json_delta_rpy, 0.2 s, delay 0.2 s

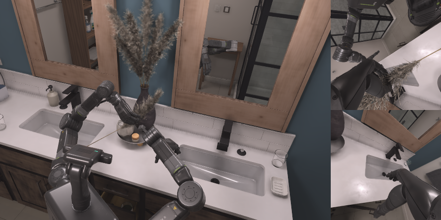R 485 36 259, 0 0 -100, 100 0 0, 96, tips 15 -12 123, 21 106 124, 4 106 125, -13 107 122, -28 104 102. L 463 261 367, 76 -9 -64, 40 84 36, 18, tips 15 -28 124, 20 -61 125, 4 -60 126, -13 -58 122, -28 -57 109. Camera -159 -585 1182, 57 57 -58, 73 -68 6

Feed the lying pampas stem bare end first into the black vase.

{"left": {"position": {"x": -5.5, "y": 7.5, "z": 42.3}, "rotation": {"roll": -2.3, "pitch": -7.0, "yaw": 2.7}, "grip": 0.03, "thumb": {"thumb_x": -1.6, "thumb_y": 0.1, "thumb_z": 0.0}, "ring": {"ring_x": 0.6, "ring_y": 1.1, "ring_z": -0.1}}}
